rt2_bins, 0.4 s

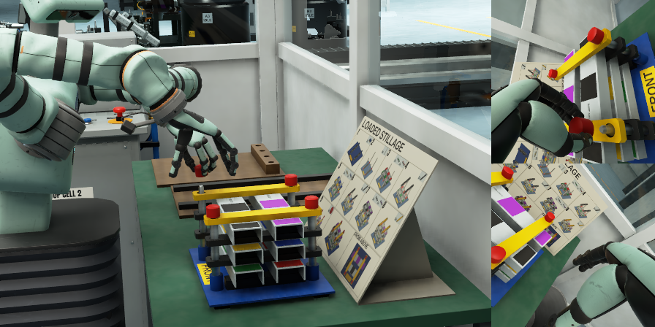R 334 -446 279, -1 0 -100, 100 0 -1, 81, tips 13 -10 103, 18 89 104, 3 90 105. L 357 -191 213, 25 22 -94, -66 75 0, 18, tips 13 -23 104, 18 -52 106, 4 -54 105. Base. Camera 191 -1790 648, 16 95 -26, 98 -17 -3

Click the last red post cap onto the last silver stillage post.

0 128 128 128 128 128 128 0 128 128 128 128 128 128 128 128 128 127 129 129 108 147 127 245 128 128 128 128 128 128 128 128 128 128 128 128
